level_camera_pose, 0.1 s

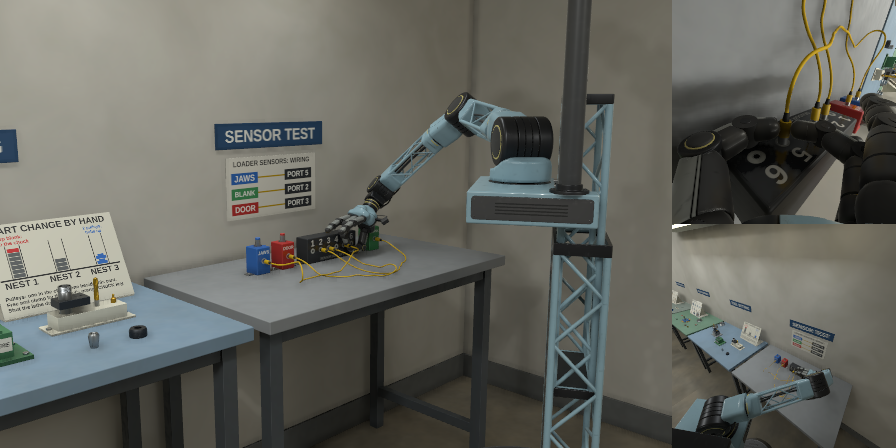R 40 505 2412, -47 67 -58, -43 -74 -51, 11, tips 0 -17 158, 30 97 176, 0 17 158, -30 97 176. Base. Camera 1397, 0 17 98, 100 0 0
R510626853453567442457426449011t500500500i500500500m500500500r500500500 B500500500

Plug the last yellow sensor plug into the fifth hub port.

R510626853454567442457426448033t500486500i500516491m500511501r500517489
